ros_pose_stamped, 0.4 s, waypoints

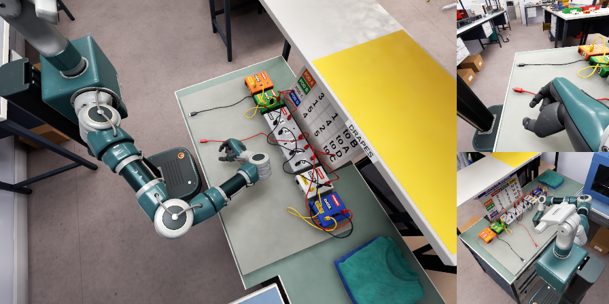R 373 -258 903, -63 22 -75, 33 95 1, 11, tips 15 28 125, 15 65 126, 7 43 74, -10 40 66, -21 39 59. Base. Camera 324 -592 1723, 9 37 -92, 93 -35 -5
pose: {position: {x: 0.3725, y: -0.2582, z: 0.9027}, orientation: {x: -0.153, y: -0.922, z: -0.061, w: 0.349}}
gripper: {position: 0.0112}
thumb: {thumb_x: 0.0153, thumb_y: 0.0281, thumb_z: 0.1249}
index: {index_x: 0.0152, index_y: 0.0653, index_z: 0.1255}
middle: {middle_x: 0.0066, middle_y: 0.0432, middle_z: 0.0735}
ring: {ring_x: -0.0100, ring_y: 0.0400, ring_z: 0.0662}
little: {little_x: -0.0211, little_y: 0.0395, little_z: 0.0591}
base: {forward: 0.0000, left: 0.0000, turn_left: 0.000}

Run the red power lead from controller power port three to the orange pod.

pose: {position: {x: 0.3726, y: -0.2570, z: 0.9031}, orientation: {x: -0.154, y: -0.922, z: -0.060, w: 0.349}}
gripper: {position: 0.0111}
thumb: {thumb_x: 0.0153, thumb_y: 0.0282, thumb_z: 0.1249}
index: {index_x: 0.0150, index_y: 0.0651, index_z: 0.1255}
middle: {middle_x: 0.0065, middle_y: 0.0435, middle_z: 0.0729}
ring: {ring_x: -0.0100, ring_y: 0.0400, ring_z: 0.0660}
little: {little_x: -0.0215, little_y: 0.0395, little_z: 0.0584}
base: {forward: 0.0009, left: 0.0559, turn_left: 0.000}
